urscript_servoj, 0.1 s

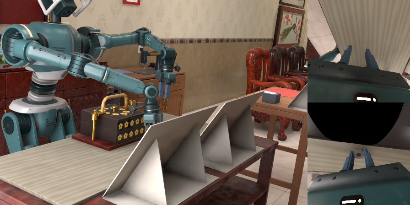R joints 83 -10 -109 34 -82 66 23, 599 45 879, 14 7 -99, -37 93 1, 28. L joints 117 67 -124 104 99 -79 100, 434 364 1001, -1 -1 -100, 92 -38 0, 40. Torso joints 435. Base. Camera 1483 -1350 1406, -53 82 -22, 83 56 9
servoj([1.4415, -0.1785, -1.9091, 0.5927, -1.4292, 1.1438, 0.4011]) # right
rq_move(190) # right
servoj([2.0466, 1.1726, -2.1651, 1.8117, 1.7196, -1.3849, 1.7482]) # left
rq_move(162) # left
set_torso([0.435])
set_base([0.000, 0.000, 0.0000])

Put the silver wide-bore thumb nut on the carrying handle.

servoj([1.5361, -0.1325, -1.8819, 0.6982, -1.4115, 1.2039, 0.4424]) # right
rq_move(255) # right
servoj([2.0470, 1.1733, -2.1652, 1.8127, 1.7191, -1.3848, 1.7486]) # left
